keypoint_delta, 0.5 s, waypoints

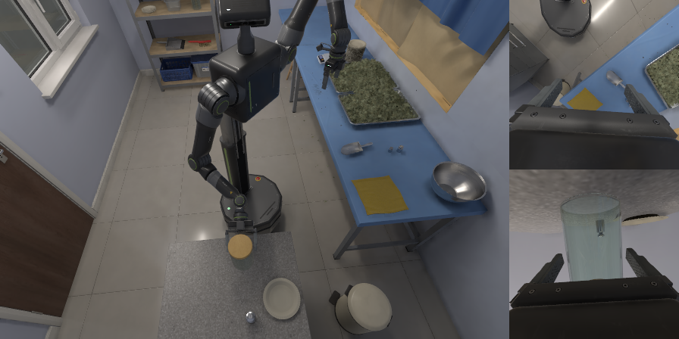R -94 1064 371, 4 29 -96, 100 0 4, 110. L 351 715 1084, 0 100 0, 64 0 77, 110. Camera 1153, -3 80 60, 100 4 0

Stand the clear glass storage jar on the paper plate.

R501508478499501501499501501 L499500500501500500501500500
